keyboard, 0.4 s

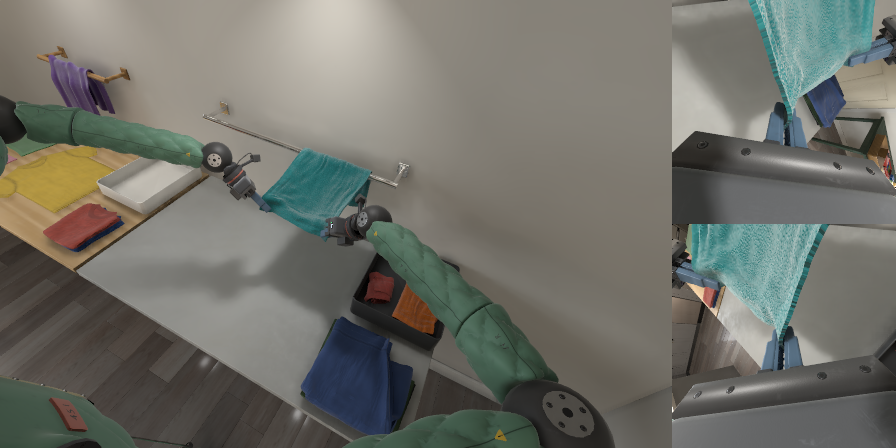R 31 686 647, -54 72 44, 84 46 29, 4. L -163 686 747, 67 72 -18, 26 -46 -85, 4. Base. Camera 1011, 6 70 71, 100 -9 0

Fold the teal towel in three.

R> a22 r26 s43 k6 j3 z2 L> a22 r25 s43 k6 j3 z2
